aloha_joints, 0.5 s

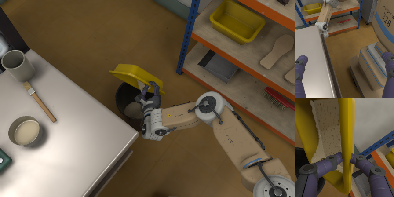R joints 77 36 -112 74 -30 -81 -149, 574 -486 526, 63 -71 -30, -47 -66 59, 0, tips 0 -8 145, 0 7 145. L joints 109 38 -55 91 -84 49 146, 383 103 903, -27 -80 -54, -94 33 -1, 126, tips 0 75 146, 0 -74 147. Torso joints 196. Camera 278 -80 1516, 24 -33 -91, -78 -62 1
[1.895, 0.659, -0.961, 1.582, -1.461, 0.853, 2.555, 1.00, 0.000, 0.075, 0.146, 0.000, -0.074, 0.147, 1.349, 0.632, -1.946, 1.294, -0.522, -1.419, -2.604, 0.00, 0.000, -0.008, 0.145, 0.000, 0.007, 0.145, 0.196]

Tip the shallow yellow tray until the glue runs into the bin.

[1.894, 0.660, -0.961, 1.582, -1.461, 0.853, 2.555, 1.00, 0.000, 0.075, 0.146, 0.000, -0.074, 0.147, 1.357, 0.636, -1.963, 1.304, -0.517, -1.415, -2.600, 0.00, 0.000, 0.012, 0.133, 0.000, -0.023, 0.127, 0.196]
